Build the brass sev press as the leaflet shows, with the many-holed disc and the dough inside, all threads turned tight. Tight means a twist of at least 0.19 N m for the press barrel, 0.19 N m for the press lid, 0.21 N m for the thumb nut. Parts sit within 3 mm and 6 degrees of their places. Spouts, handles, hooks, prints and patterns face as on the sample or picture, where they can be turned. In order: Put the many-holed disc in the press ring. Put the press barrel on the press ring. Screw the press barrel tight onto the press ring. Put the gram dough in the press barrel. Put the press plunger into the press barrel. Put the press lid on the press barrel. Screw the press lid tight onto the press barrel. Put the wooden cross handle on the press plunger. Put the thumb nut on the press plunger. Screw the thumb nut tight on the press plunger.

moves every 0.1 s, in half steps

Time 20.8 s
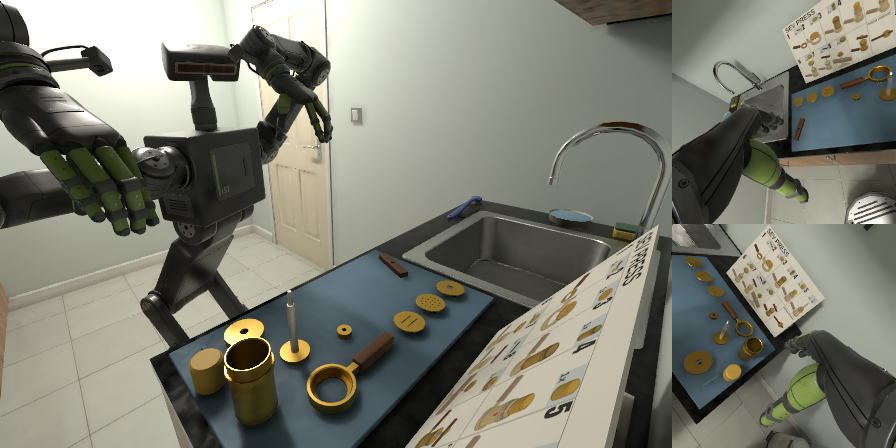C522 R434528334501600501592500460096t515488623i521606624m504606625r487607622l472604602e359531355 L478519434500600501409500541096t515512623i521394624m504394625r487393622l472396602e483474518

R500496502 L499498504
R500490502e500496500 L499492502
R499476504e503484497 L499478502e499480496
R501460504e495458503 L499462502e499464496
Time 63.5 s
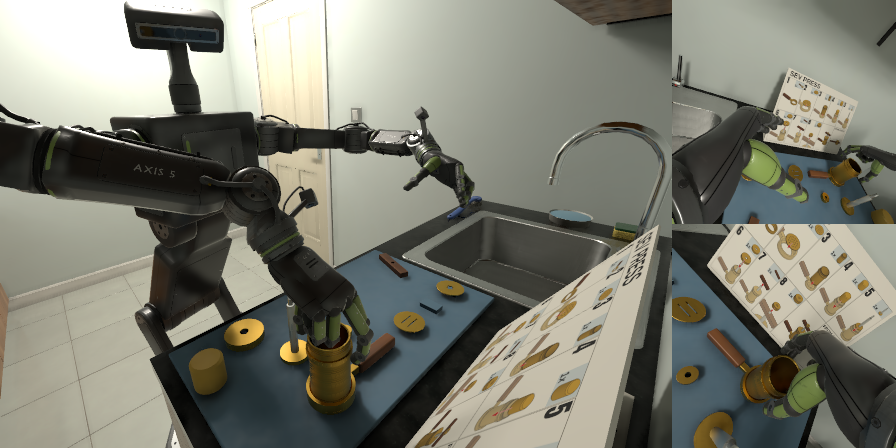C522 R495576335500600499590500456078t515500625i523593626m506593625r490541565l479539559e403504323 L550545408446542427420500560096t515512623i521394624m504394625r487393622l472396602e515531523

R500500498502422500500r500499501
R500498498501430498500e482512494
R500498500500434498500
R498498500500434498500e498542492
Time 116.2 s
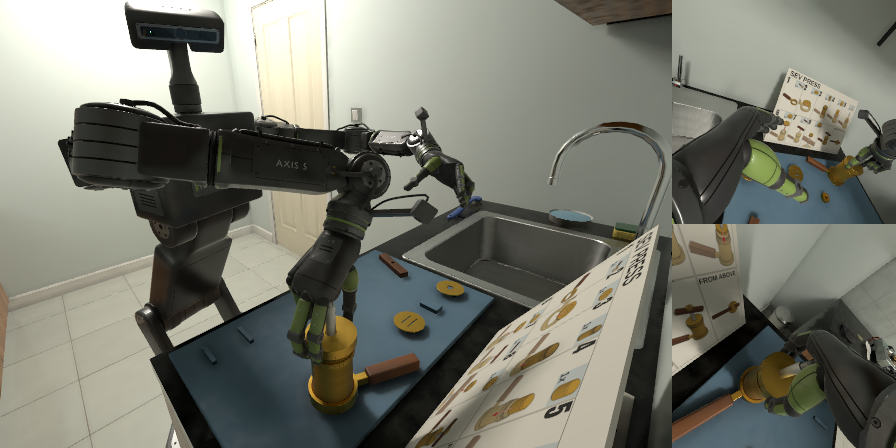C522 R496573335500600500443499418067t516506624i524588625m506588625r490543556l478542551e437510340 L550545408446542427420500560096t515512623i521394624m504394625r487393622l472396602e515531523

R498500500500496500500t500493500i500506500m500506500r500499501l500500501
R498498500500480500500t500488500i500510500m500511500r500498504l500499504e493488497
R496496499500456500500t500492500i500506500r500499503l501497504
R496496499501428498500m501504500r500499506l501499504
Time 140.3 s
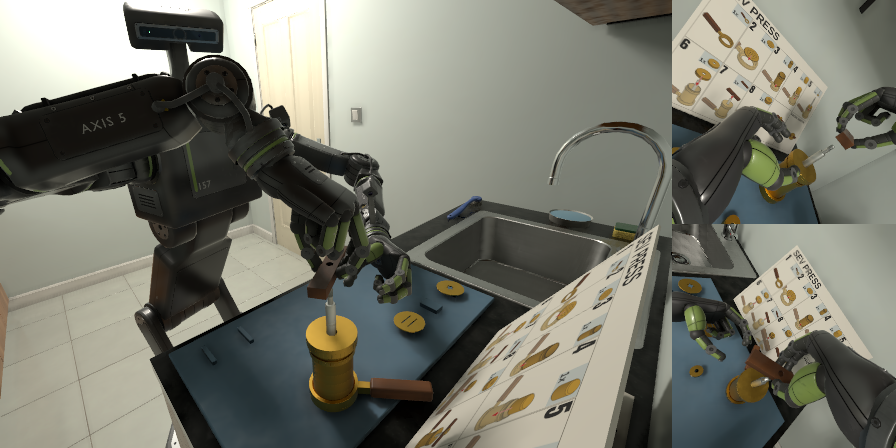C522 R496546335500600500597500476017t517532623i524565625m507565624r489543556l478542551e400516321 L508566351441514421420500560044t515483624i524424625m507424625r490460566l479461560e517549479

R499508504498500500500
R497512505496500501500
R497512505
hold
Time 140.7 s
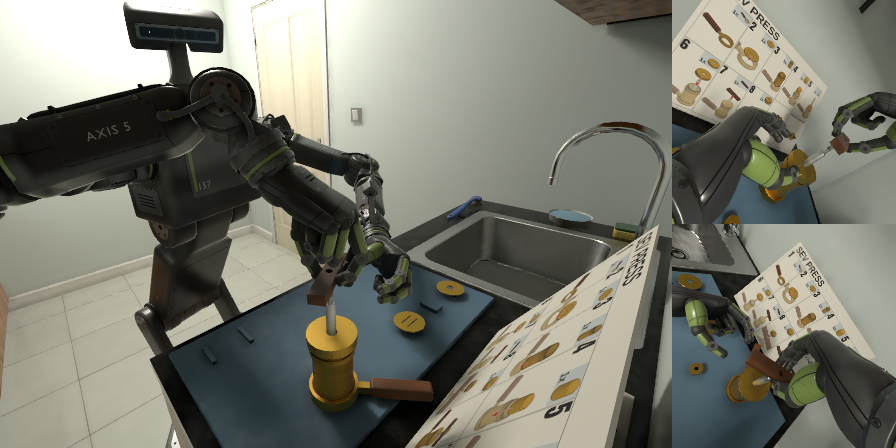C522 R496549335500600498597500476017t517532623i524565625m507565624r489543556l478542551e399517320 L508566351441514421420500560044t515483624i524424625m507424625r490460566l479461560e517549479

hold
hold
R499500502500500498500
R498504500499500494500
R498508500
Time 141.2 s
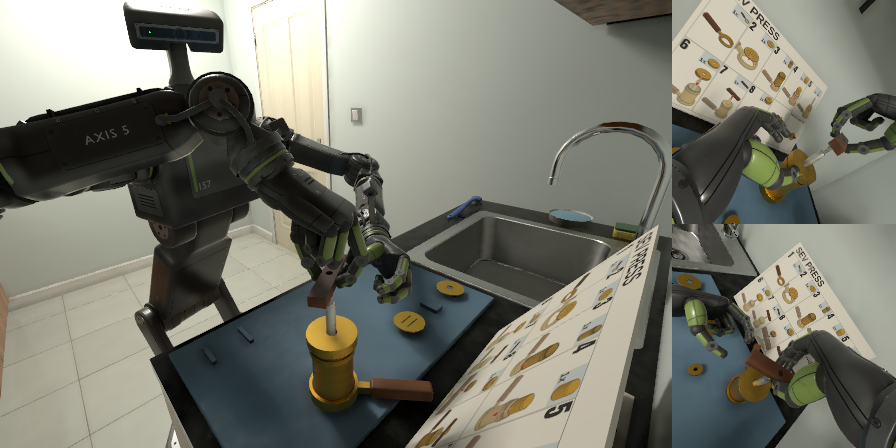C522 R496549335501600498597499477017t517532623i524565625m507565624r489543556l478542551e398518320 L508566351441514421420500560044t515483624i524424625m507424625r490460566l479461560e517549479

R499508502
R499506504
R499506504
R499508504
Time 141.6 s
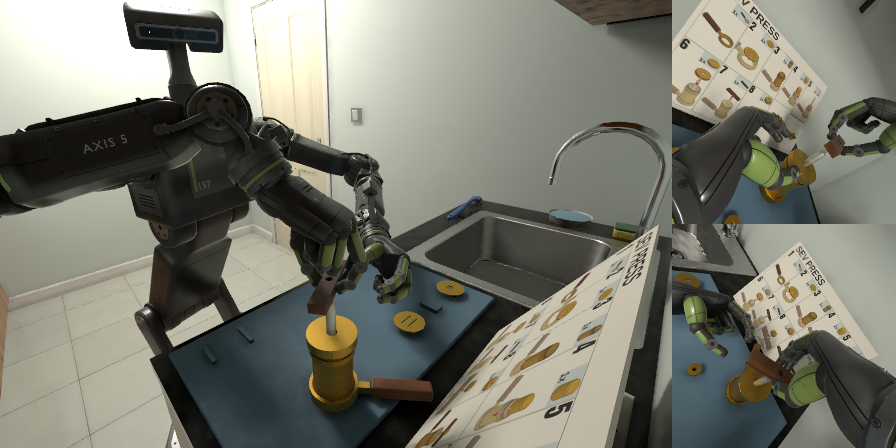C522 R496552335502600498597497476017t517532623i524565625m507565624r489543556l478542551e398519320 L508566351441514421420500560044t515483624i524424625m507424625r490460566l479461560e517549479

R499508502
R499504502
hold
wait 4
R501496504
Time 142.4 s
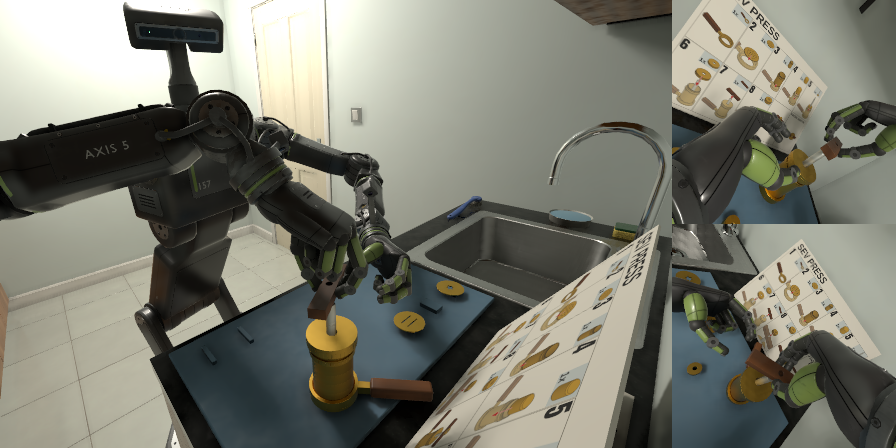C522 R496553335502600498597497476017t517532623i524565625m507565624r489543556l478542551e397519320 L508566351441514421420500560044t515483624i524424625m507424625r490460566l479461560e517549479

hold
hold
hold
R499506504t500512497i499494499m500495499
R499516504
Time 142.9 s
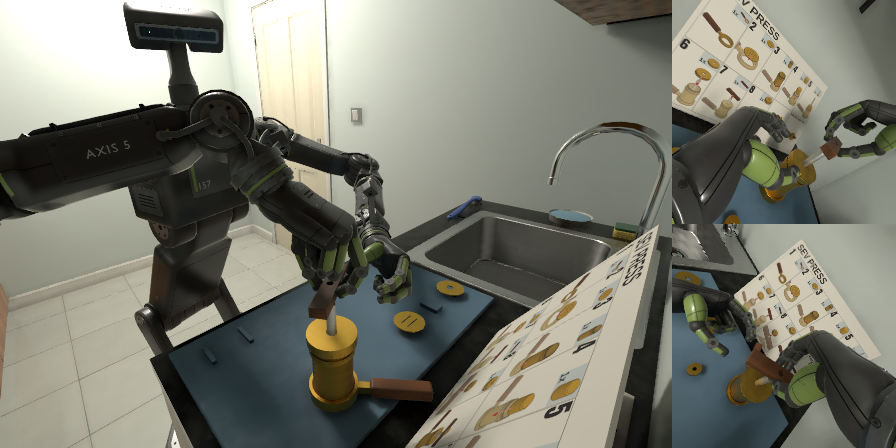C522 R496554335502600498597497476017t517532623i524565625m507565625r489543556l478542551e398519320 L508566351441514421420500560044t515483624i524424625m507424625r490460566l479461560e517549479

R499518502
R499514502
hold
hold
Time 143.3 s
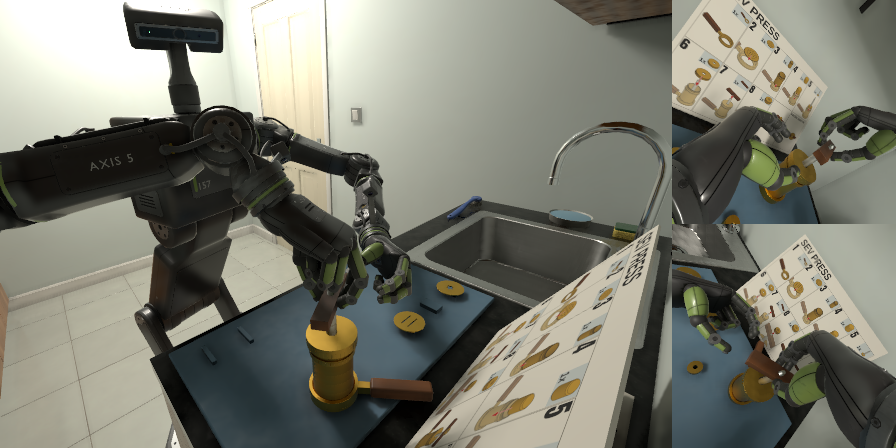C522 R496557335502600498597497477017t516533623i524565626m507565625r489543556l478542551e397521320 L508566351441514421420500560044t515483624i524424625m507424625r490460566l479461560e517549479

hold
Rt501506498i499497499m500497499 L516474525507502494500
Rt500499500i500499500m500499500 L534452548512502491500
Rt500498500i500502500m500502500 L543442560516500488500
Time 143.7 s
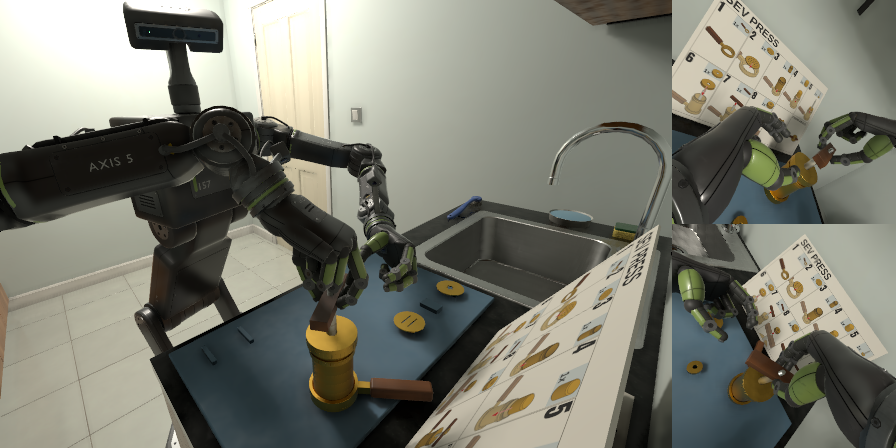C522 R496557335502600498597497476019t516532624i523566626m507566625r489543556l478542551e397521320 L512562356441519422420500560044t515483624i524424625m507424625r490460566l479461560e520539483

R499492506t500496500i500504500m500505500 L541446560516500488500
R500474510t500490500i500511499m500511499r500499502l500499501 L540442556516500488500
R503454522t499488501m500510500r500500504l501498505 L538446555516500488500
R509450557502500501500m499506500r500499505l500499504e535472508 L539444554516500488500
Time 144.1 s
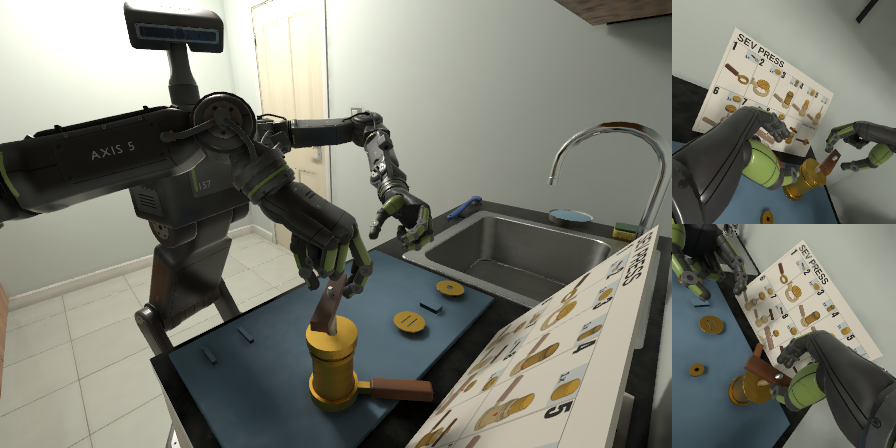C522 R496552337502600498597497476036t516523624i524574625m507575625r490542558l478541552e399519320 L521552368444534425420500560044t515483624i524424625m507424625r490460566l479461560e522517492

R516460593i500502500r501497505l501498504e550470513 L537448553516500488500
R520478610t500498500r501497504l501499504e559476517 L523466536
R519500608t500499500r500498503l501499504
R514542585500500502500t500499500r500501503l500501503 L499500502
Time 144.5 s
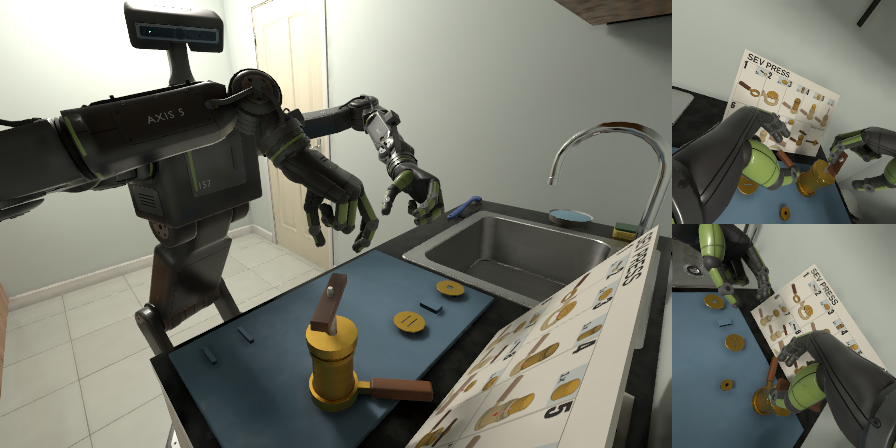C522 R500548358502600498597498476043t515518624i524576625m506577625r490540563l479539558e410514323 L526545375446542427420500560044t515483624i524424625m507424625r490460566l479461560e520509498

R509580555r500500502l500500502
R502602526r500500502
R498610509r500500501
R496614501502500500500e498556500
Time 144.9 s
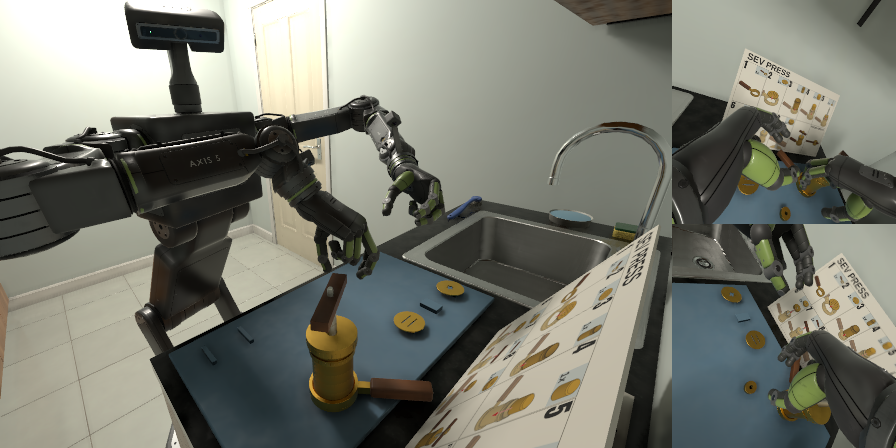C522 R502568366501600499597499476044t515518625i524576625m506577625r490540566l479539560e415524325 L527545375446542427420500560044t515483624i524424625m507424625r490460566l479461560e521509498

R496608501e499550502
R496590501500500502500e501542504
R498564500e501534504
R498532500e500516502
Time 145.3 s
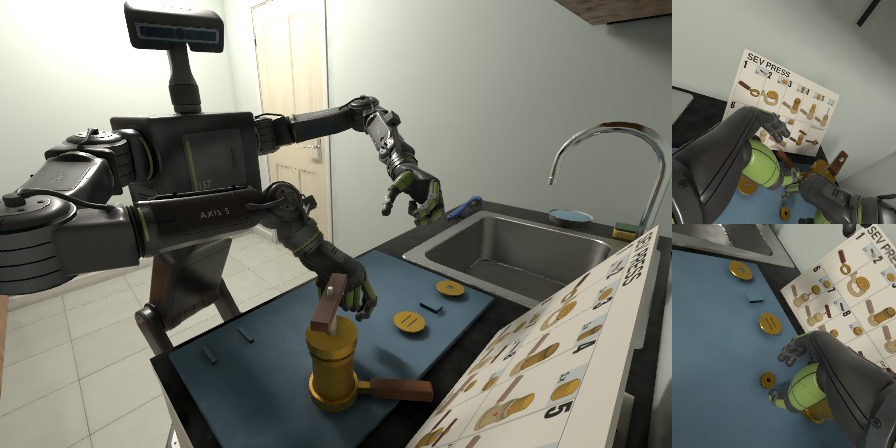C522 R501588366500600500597500477044t515518625i524576625m506576625r490540566l479539560e414533325 L526545375446542427420500560044t515483624i524424625m507424625r490460566l479461560e521509498

hold
hold
hold
hold
hold
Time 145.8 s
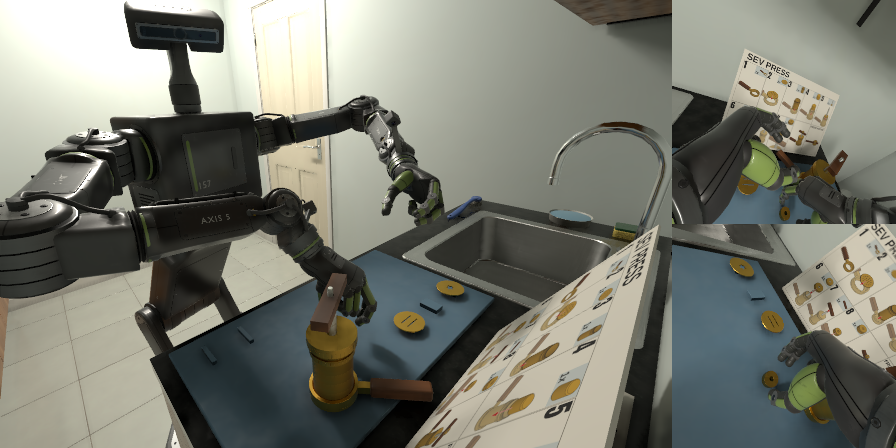C522 R501589366500600500597500477044t515518625i524576625m506576625r490540566l479539560e414533325 L526545375446542427420500560044t515483624i524424625m507424625r490460566l479461560e521509498

R500498500 L498500500
R500498498
hold
hold
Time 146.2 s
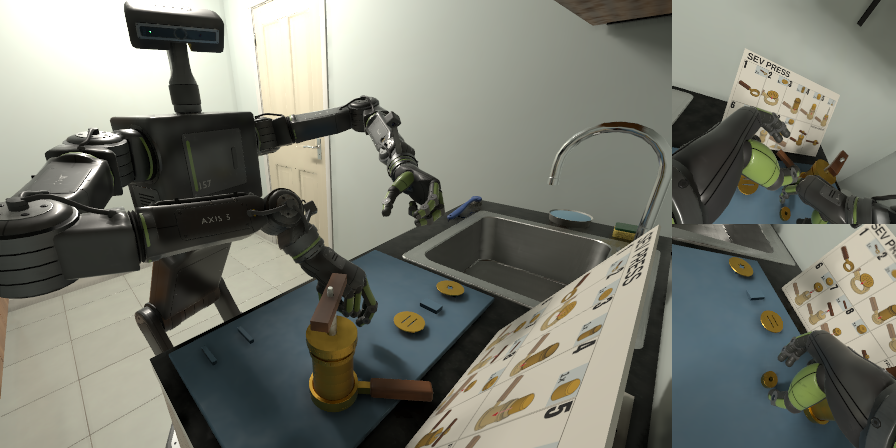C522 R501589365500600500597500477044t515518625i524576625m506576625r490540566l479539560e414533325 L526546375446542427420500560044t515483624i524424625m507424625r490460566l479461560e521509498

L496498501
hold
R498506500
R498518500
R498528500
R498530500
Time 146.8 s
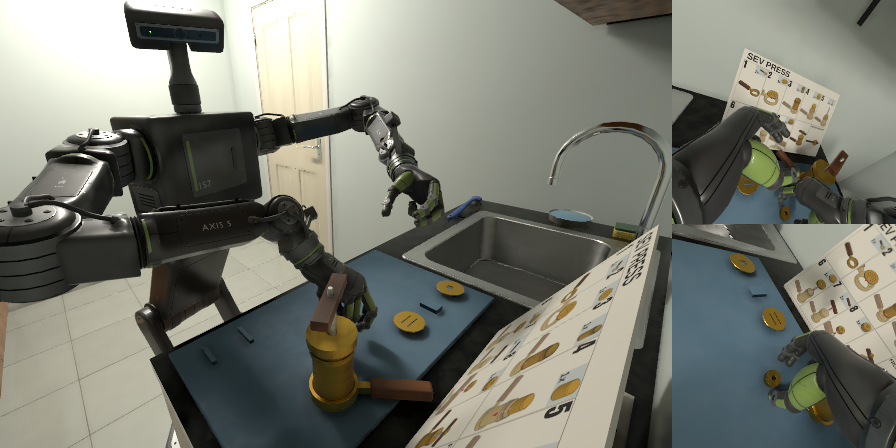C522 R501593365500600500597500477044t515518625i524576625m506576625r490540566l479539560e414535325 L526546375446542427420500560044t515483624i524424625m507424625r490460566l479461560e521509498

R498526500
R500518502
R499510502
hold
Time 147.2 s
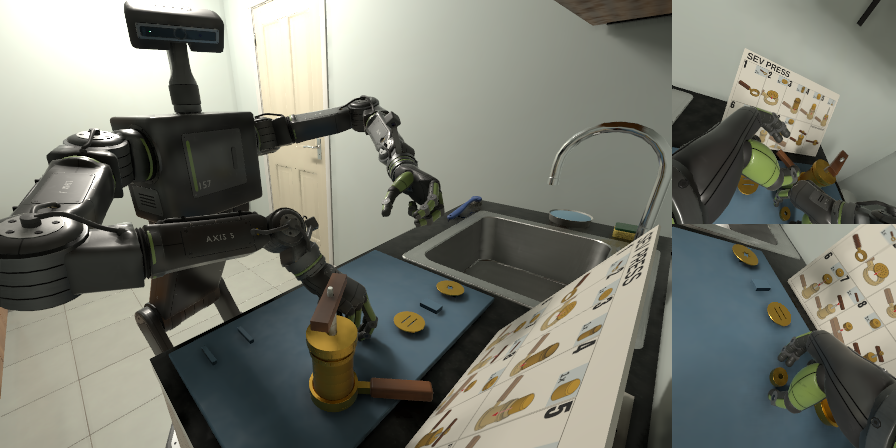C522 R502597365500600500597500477044t515518625i524576625m506576625r490540566l479539560e414538326 L526546375446542427420500560044t515483624i524424625m507424625r490460566l479461560e521509498

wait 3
R498500499
hold
Rm501500500
hold
hold
R498502500t499512500i500488500m500488500
hold
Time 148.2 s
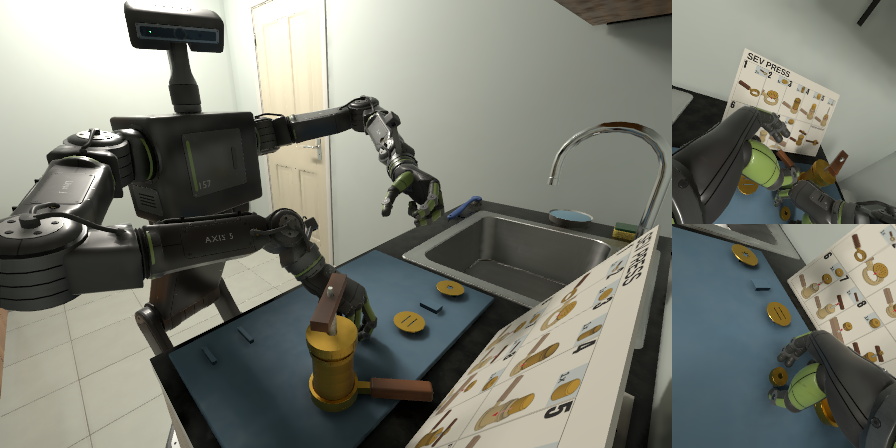C522 R502597365500600500597500477037t515520625i524573626m507571625r490540566l479539560e414538326 L526546375446542427420500560044t515483624i524424625m507424625r490460566l479461560e521509498

Rt500512500i500488500m499488500
R498504500t501508498i499498499m499498499
Rt501516496i499495499m499495498r500500498l500501498
Rt502525492i499491497m500491496r500500497l501500497
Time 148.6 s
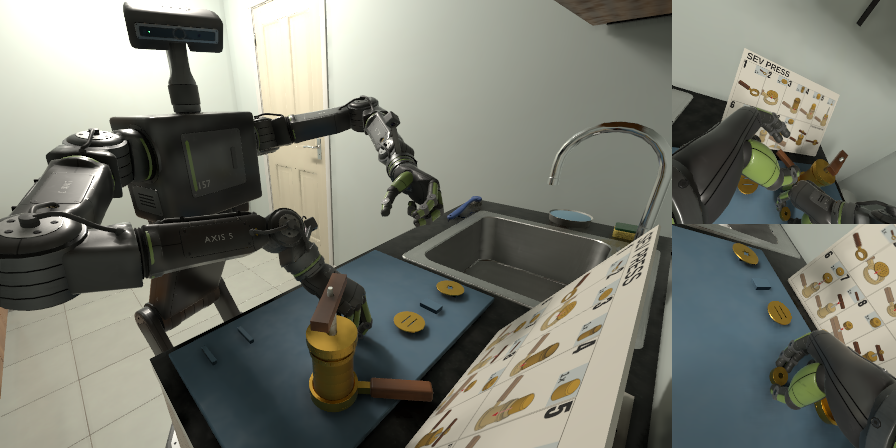C522 R501597365499600500597501477022t515527624i523564625m506564624r490540565l478539559e414538326 L526546375446542427420500560044t515483624i524424625m507424625r490460566l479461560e521509498

Rt502524493i499490498l501500497
Ri499490497m500491497r500500497l501501497
Rr500500497l501500497
Rl500500498
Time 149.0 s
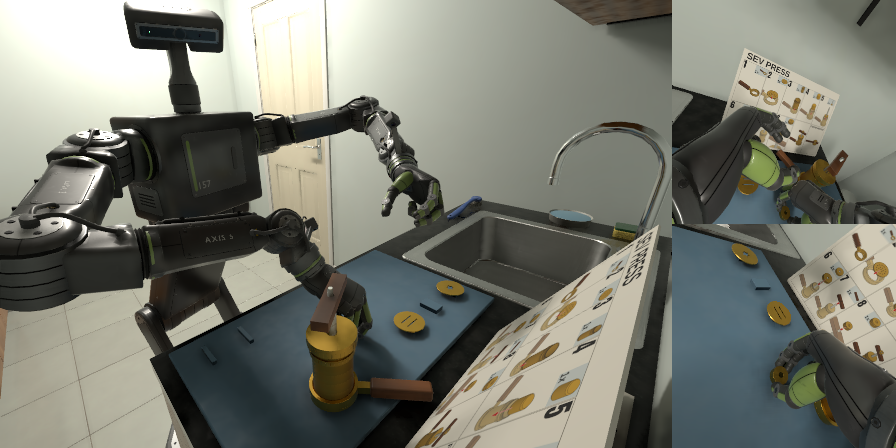C522 R501597365500600500597500476019t515529624i524563625m506563624r490540561l479540555e414538326 L526546375446542427420500560044t515483624i524424625m507424625r490460566l479461560e521509498

R499498502r500500497l500500498
R499490502
R499478502r500501497l500501498
R499462502500496498500
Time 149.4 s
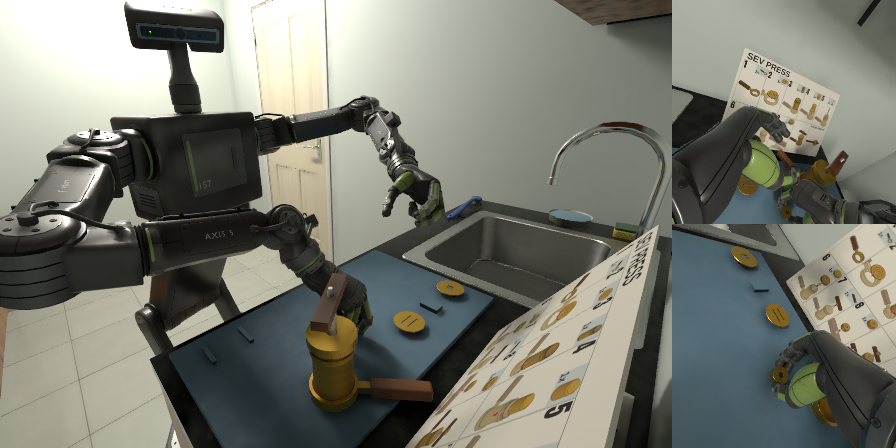C522 R501595365500600500597500477019t515529624i524563625m506563624r491540558l479540553e414537326 L527546375446542427420500560044t515483624i524424625m507424625r490460566l479461560e521509498

R497440503500482498500
R499420502500466500500r499501499l500501499e487452489
R500410502502452500500e483444488
R500412500502446500500
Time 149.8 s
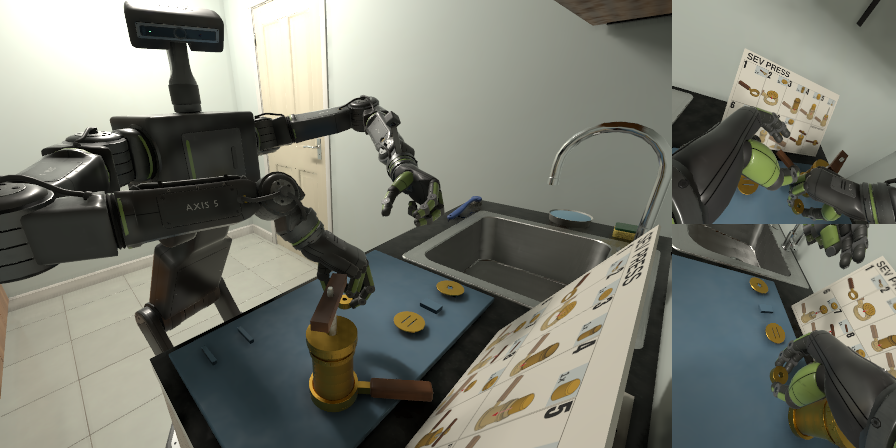C522 R501581365500600500600500499019t515529624i524563625m506563624r490541557l478541552e411528324 L526546375446542427420500560044t515483624i524424625m507424625r490460566l479461560e521509498

R498414500500444500500r500501499l500501499 L498498500
R498410500500442500500
R497412497500442500500
R495414489502440500500 L495502497
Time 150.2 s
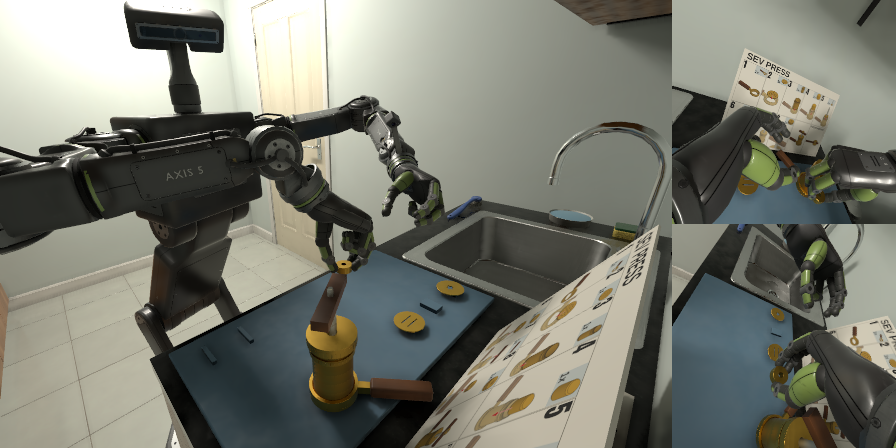C522 R501560364500600500590500545019t515529624i524563625m506563624r490542556l478542551e410521323 L526546375446542427420500560044t515483624i524424625m507424625r490460566l479461560e521509498

R492424473502440500500 L481520480495500503500
R489438453500442500500 L466542459488500509500
R487458435500442500500 L459552448484500512500
R484472424500442500500 L457554446484500512500
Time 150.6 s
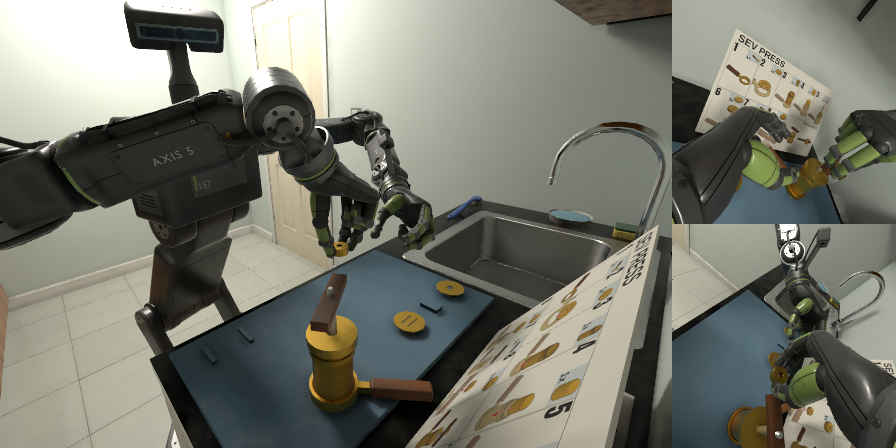C522 R499549353500600500563500578019t515529624i524563625m506563624r490542556l478542551e413519324 L519554366443532424420500560044t515483624i524424625m507424625r490460566l479461560e522519492

R483486420500442500500 L457552446484500512500
R484490424500444498500 L457552448484500512500
R485494438498454499500 L457552448484500510500
R489494455498466500500 L458550454484500510500
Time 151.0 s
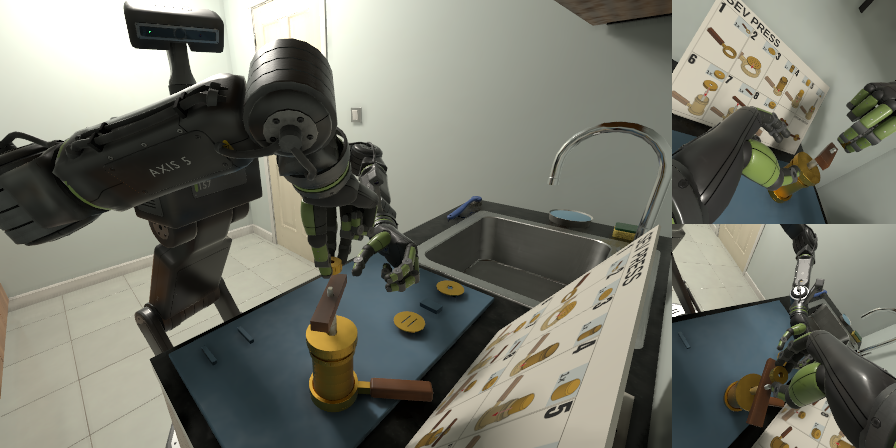C522 R497547337501600501531499595019t515529624i524563625m506563624r490542556l478542551e421519328 L510565353440518422421500561044t515483624i524424625m507424625r490460566l479461560e520541482

R493496479498482500500 L473530473490498509500
R497498497498494500500 L492510494497498503500
hold
Rt503520494i498490497r500501499
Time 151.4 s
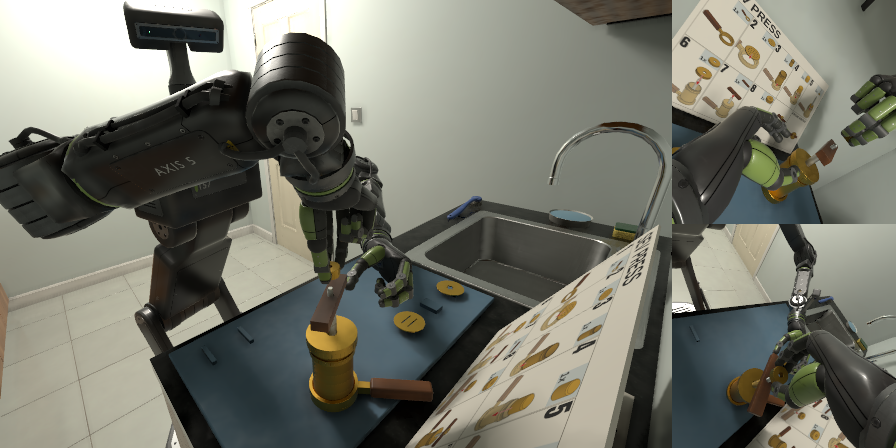C522 R496547335500600501525499597019t515529624i524563625m506563624r490542556l478542551e424518329 L508568351440514421420500560044t515483624i524424625m507424625r490460566l479461560e516551479

R499498502498500500500
hold
hold
L497496505
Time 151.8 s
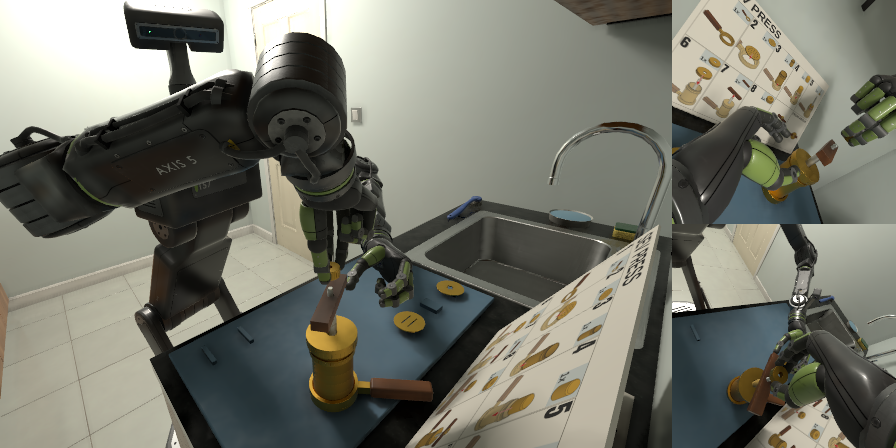C522 R497547335500600500525500597019t516529624i524564625m506563624r490543556l478542551e424518329 L509568351440514421420500560044t515483624i524424625m507424625r490460566l479461560e516551479

hold
hold
L499496502
hold
L490496494t500495500i500504500m500504500
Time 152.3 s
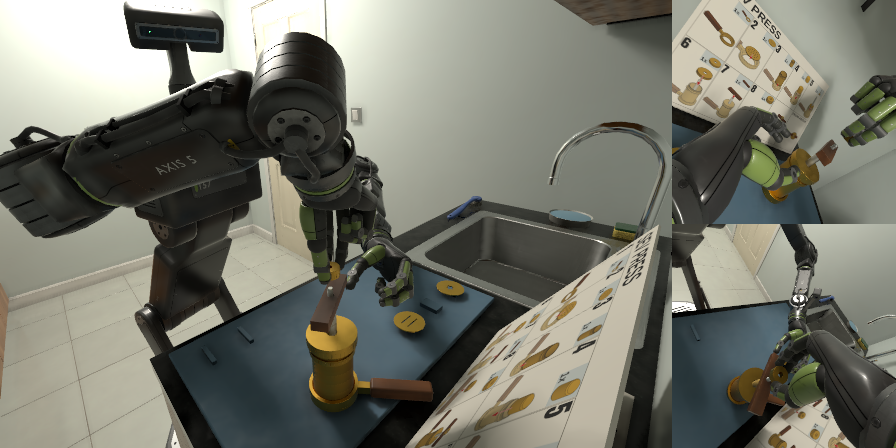C522 R497547335500600500525500597019t516529624i524564625m506563624r490543556l478542551e424518329 L509568351440514421420500560044t515483624i524424625m507424625r490460566l479461560e516551479

L479496480
L470496468i500504500m500504500
L467496463t500496500i500504500m500504500e492492457
L467496463t500497500m500504500e489494455
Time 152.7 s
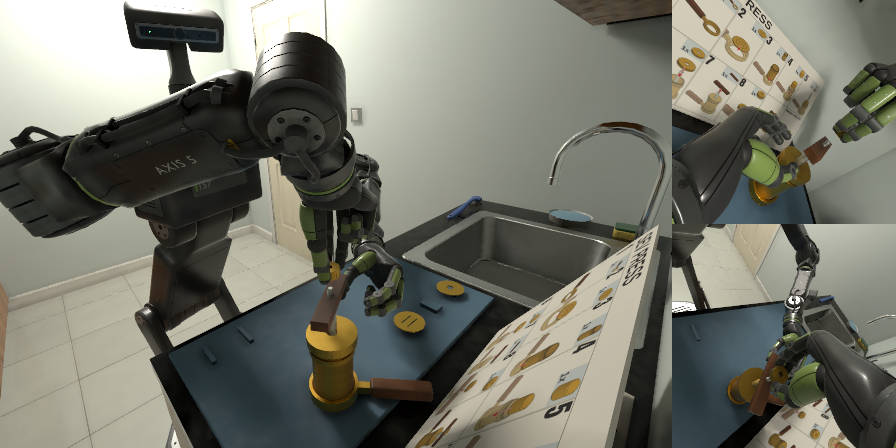C522 R497547335500600500525500597019t516529624i524564625m506563624r490543556l478542551e424518329 L503568344440514421420500560033t515478624i524429625m507429625r490460566l479461560e516548472

L467498465t500497500i500503500
L469496466t500496500i500501500r500500499l500500499
L469496466t500498500i500501500l501500500
L473496473t500493499i500503500m499503500l500500499
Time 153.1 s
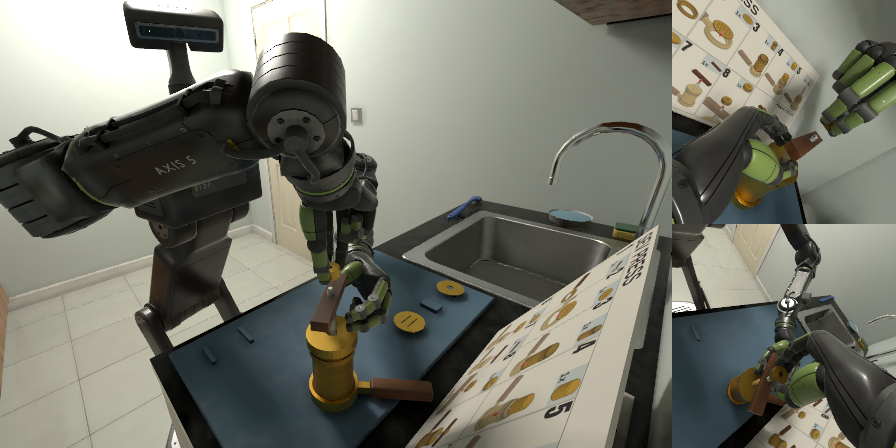C522 R496547335500600500525500597019t516529624i524564625m506563624r490543556l478542551e424518329 L497568337440514421420500560028t515474624i524431625m507431625r490460566l479461559e513545463

L482498484t500501500i500499500m500499500l500500501
L490496492t500494499i500502500m500503500r500500499l500500499
Lt500503500i500499500m500499500r500500501l500500501
hold
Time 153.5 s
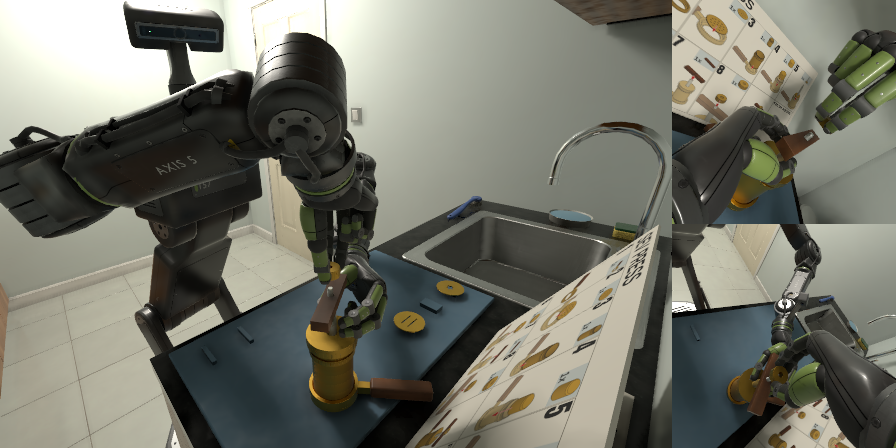C522 R497547335500600500525500597019t516529624i524564625m506563624r490543556l478542551e424518329 L495568334441514421420500560024t515472624i524432625m506433625r490460565l479461559e512544460

Lt500504501
hold
Lt500496500i500504500m500504500
L494498501t500495500
Lt500495500m500504500
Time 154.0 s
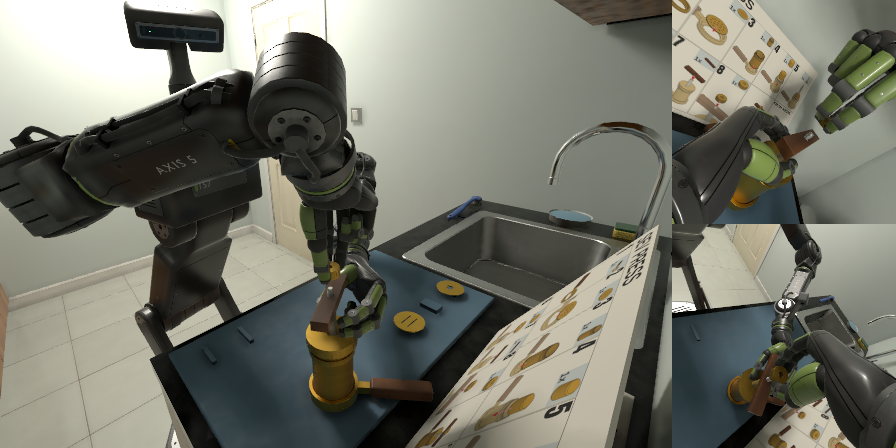C522 R497547335500600500525500597019t516529624i524564625m506563624r490543556l478542551e424518329 L495568334441514421420500560024t515473624i524433625m506434625r490460565l479461560e512544460

L494498499t500496500i500504500m500504500
Lt500496500i500504500m500504500
Lt500496500m500504500
Rt501520494 Lt500498500i500504500m500504500
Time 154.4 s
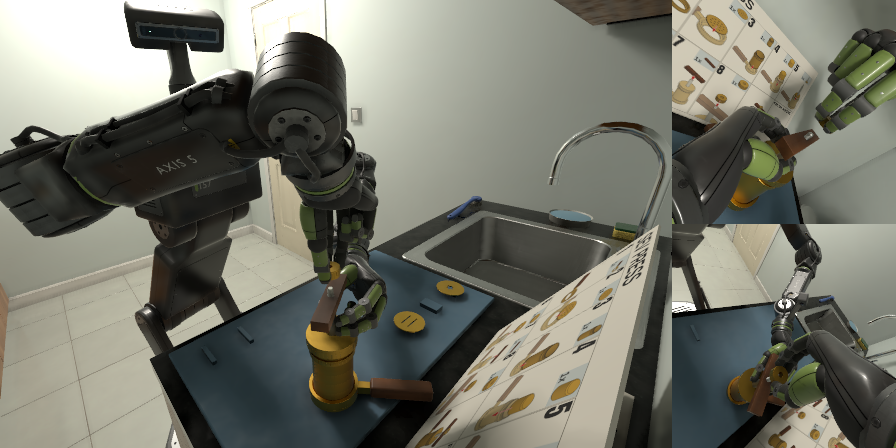C522 R497547335500600500525500597019t516529624i524564625m506563624r490543556l478542551e424518329 L495568334441515421420500560014t515468625i524439625m506439625r490460565l479461560e512544460

Lt500501500i500504500m500504500
Li500504500m500504500
Li500504500m500499500
Li500504500m500499500
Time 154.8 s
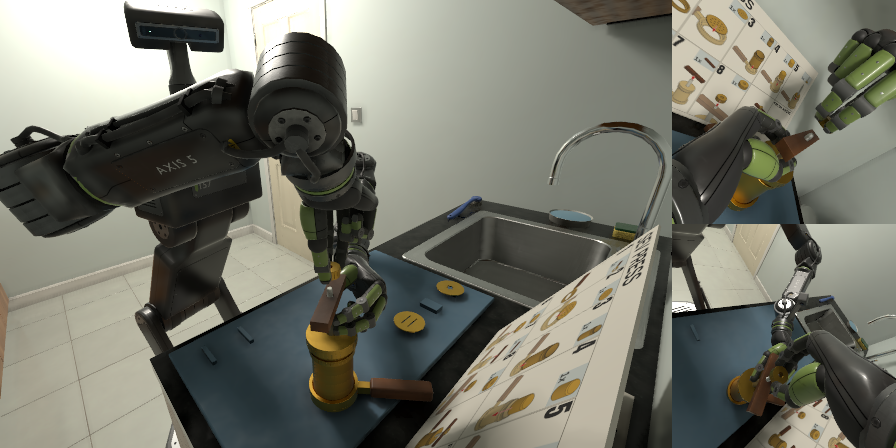C522 R497547335500600500525500597019t516529624i524564625m506563624r490543556l478542551e424518329 L495568334441515421420500560012t515469625i524443625m506442625r490460565l479461560e512544460

hold
Lt501491498i499503499m500505499r499500500l500500499
R499502502 Lt501482495i498506497m500508497r500499498l501500497
R499510502500500502500 Lt502477492i498509496m499511495r500500497
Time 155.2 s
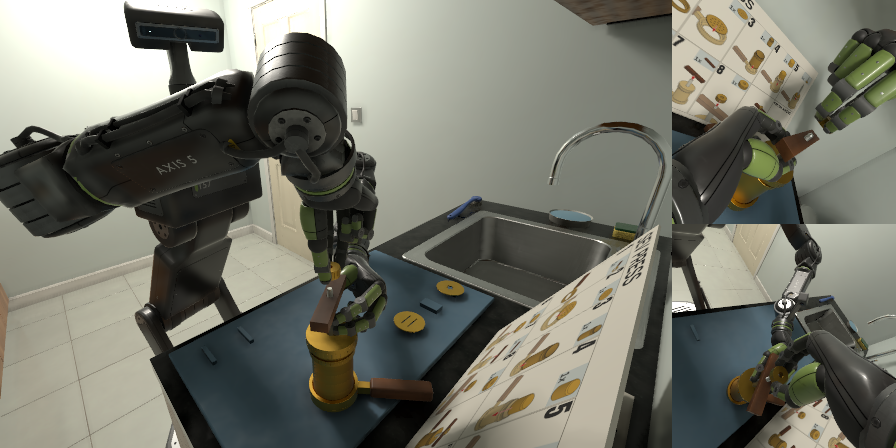C522 R497547335500600500525500597019t516529624i524564625m506563625r490543556l478542551e424518329 L495568334441515421420500560010t515468624i524444626m506443625r490460565l478461560e512544460

R497514503 Lr500500497
R497514505500500502500e505502503 Lt502479492i498510496r500500497l501500497
R497510505e507502503
Re503500503 Lm500510496r500500497
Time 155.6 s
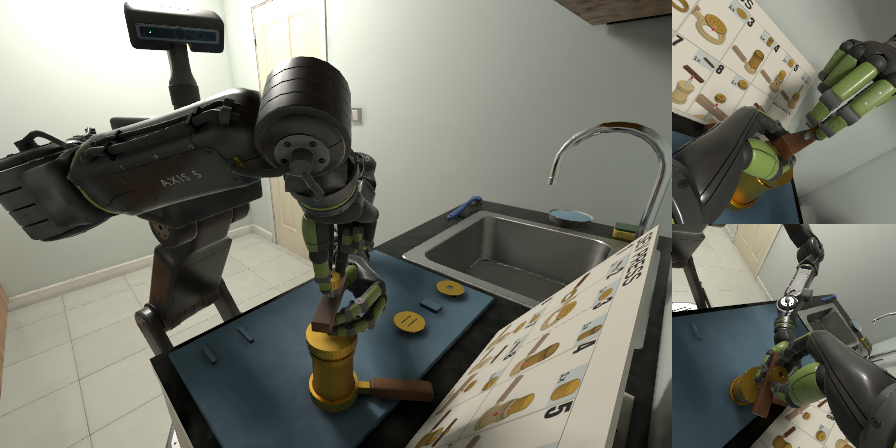C522 R497551335498600500525500597019t516529624i524564625m506563625r490543556l478542551e424519329 L495568334441514421420501560007t515466624i524445625m506444625r490459561l479461556e512544460

Lr500500497l500500498
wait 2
Lt501480493r500499497l500499498
hold
R499496506
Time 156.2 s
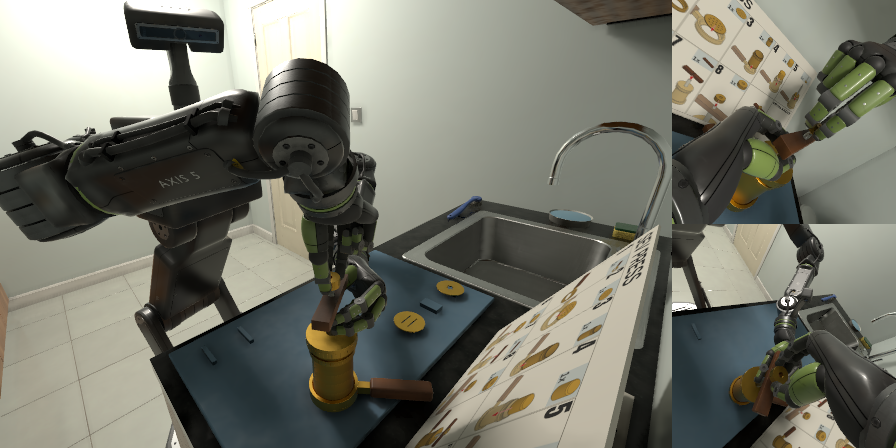C522 R496551335499600500525500597019t516529624i524564625m506563625r490543556l478542551e424519329 L495568333441514421420501560006t516466624i523445625m506444625r490457558l479460552e512544460

hold
Lr499500498l500499499
hold
hold
R497498505499500496500
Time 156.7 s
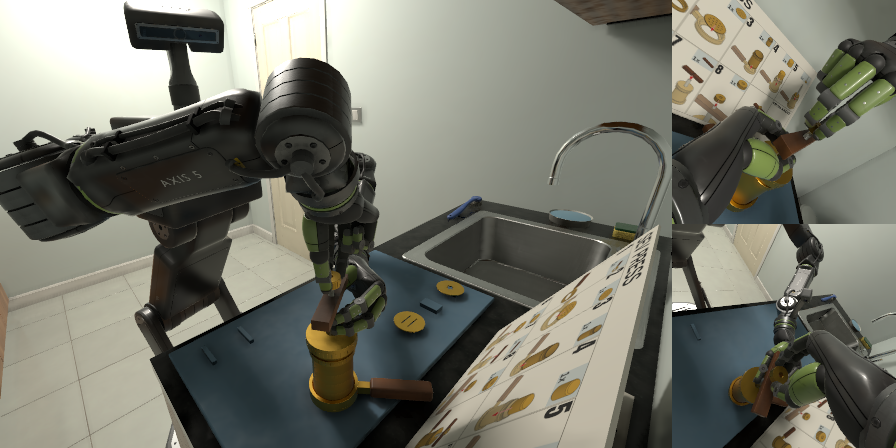C522 R497551335499600500525500597019t516529624i524564625m506563625r490543556l478542551e424518329 L495568333441514421420501560006t516466624i523446625m506445625r489457557l478459551e512544460

R499500502
R499504502501500496500
R499504504
R497506505500500500500
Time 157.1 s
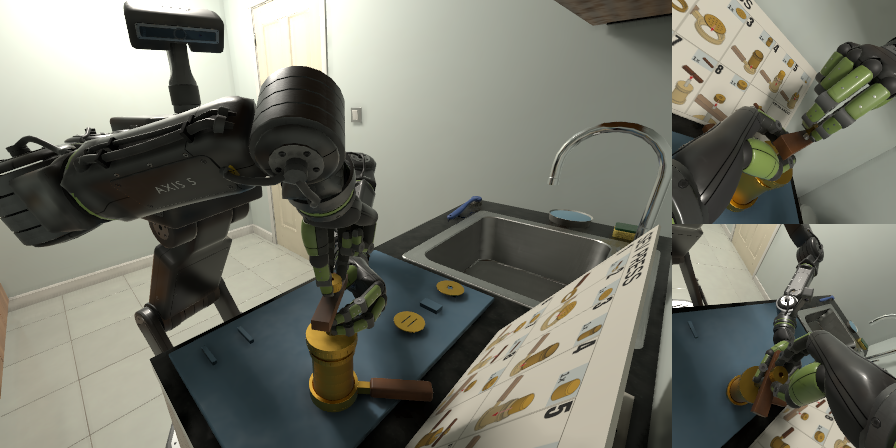C522 R497552335502600501525499597019t516529624i524564625m506563625r490543556l478542551e423520329 L495568333441514421420501560006t516466624i523446625m506444625r489457557l478459551e512545460

R497506505
R499506502
R499504502
hold
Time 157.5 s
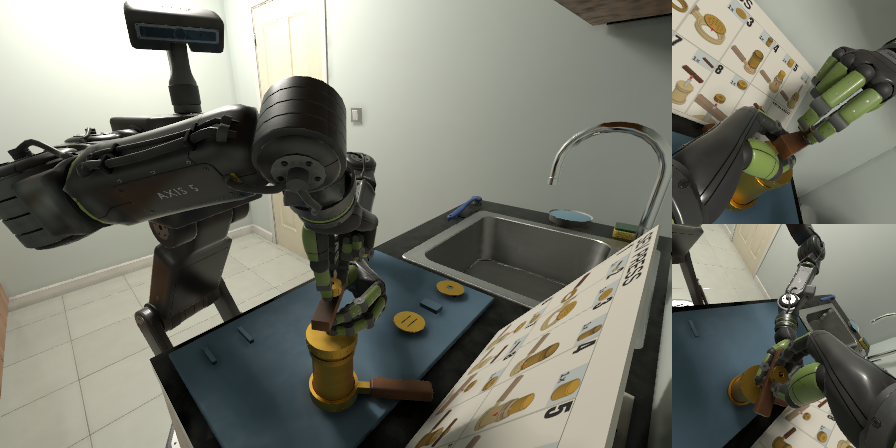C522 R497553335501600501525499597019t516529624i524564625m506563625r490543556l478542551e423520329 L495568333441514421420501560006t516466624i523446625m506444625r489457557l478459551e512545460

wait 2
Lt500480493i498508497
hold
R497498505500506500500
R497498505500524500500
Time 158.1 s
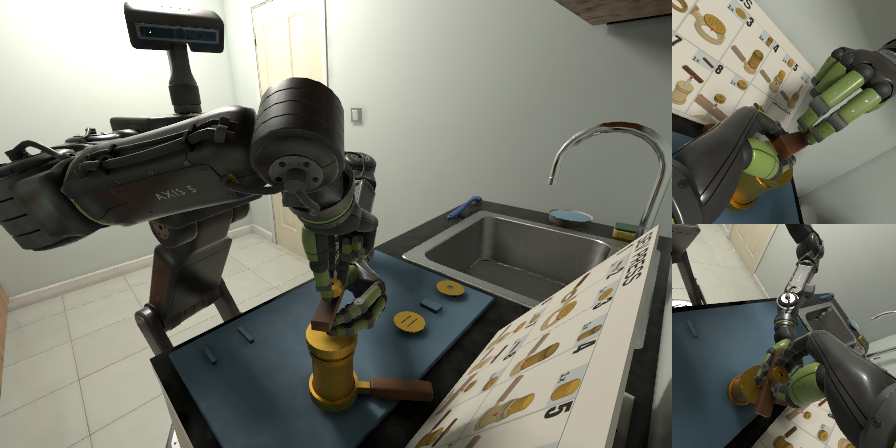C522 R497553335501600501527499596019t515529624i524564625m506563625r490543556l478542551e422521328 L495568333440515421420501560006t515466624i523446625m506445625r489457557l478459551e512544459

R497498503500548500500
R497498503498576500500
R495498503498594500500e415498469
R495498503500600500500
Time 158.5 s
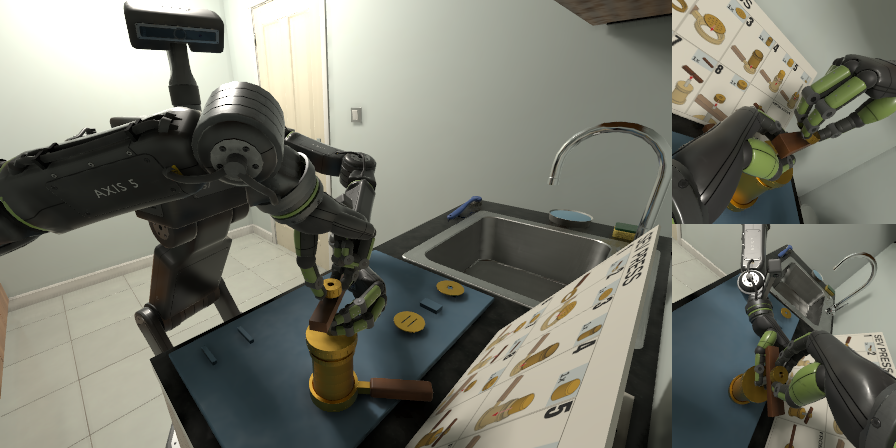C522 R497554335500600499570500571019t515529624i524564625m506563625r490543556l478542551e408522322 L495568333440515421420501560006t515466624i523446625m506445625r489457557l478459551e512544460

R495498503500600500500
R497498505500598500500t503519494i498489496m500490495
R497498505500592498500
R497500505500590500500
